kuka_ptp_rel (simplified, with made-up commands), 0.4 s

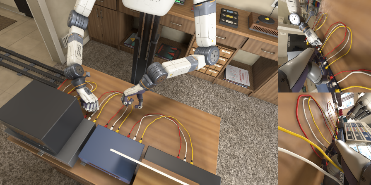R joints 18 25 -38 73 67 -35 -92, 562 -129 814, 53 -1 -85, 8 100 4, 6, tips 18 32 107, 18 63 108, 6 44 72, -10 40 66, -21 39 59. L joints 19 28 -42 101 38 -56 -62, 519 93 914, 54 15 -83, 0 98 18, 18, tips 16 -24 107, 17 -70 108, 6 -44 75, -10 -40 66, -22 -39 59. Torso joints 871. Camera 916 187 1572, -60 -10 -79, -30 95 10

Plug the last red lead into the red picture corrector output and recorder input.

R: PTP_REL {A1 -0.43, A2 0.39, A3 -0.59, A4 0.01, A5 0.32, A6 0.36, A7 -2.02}
R: SET_index({index_x 0.0, index_y -1.1, index_z -0.1})
R: SET_middle({middle_x 0.0, middle_y -0.1, middle_z 1.2})
L: PTP_REL {A1 -9.09, A2 14.89, A3 7.27, A4 11.50, A5 8.38, A6 4.95, A7 1.38}
L: GRIP(18.1)
